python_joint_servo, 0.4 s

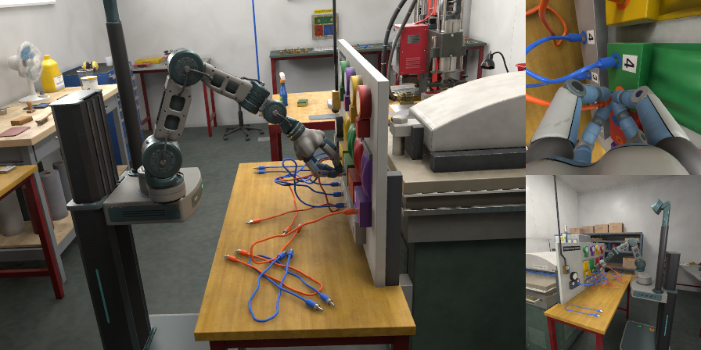R joints 67 -85 15 115 12 8 57, 630 -65 990, 68 0 -73, 51 -71 48, 6, tips 0 -19 154, 9 0 157, 0 6 157, -18 0 155. Torso joints 581. Base. Camera 523 -1461 1522, -8 93 -36, 100 6 -7
arm.servo_j([1.170, -1.479, 0.258, 2.016, 0.214, 0.144, 0.989])
arm.gripper.move(0.006)
arm.move_thumb(0.000, -0.019, 0.154)
arm.move_index(0.009, 0.000, 0.157)
arm.move_middle(0.000, 0.006, 0.157)
arm.move_ring(-0.018, 0.000, 0.155)
torso.move(0.581)
base.move(0.000, 0.000, 0.000)

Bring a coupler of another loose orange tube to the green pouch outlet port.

arm.servo_j([1.166, -1.458, 0.307, 1.959, 0.205, 0.135, 0.977])
arm.gripper.move(0.000)
arm.move_thumb(0.000, 0.014, 0.129)
arm.move_index(-0.041, 0.000, 0.099)
arm.move_middle(0.000, -0.044, 0.097)
arm.move_ring(0.029, -0.001, 0.109)
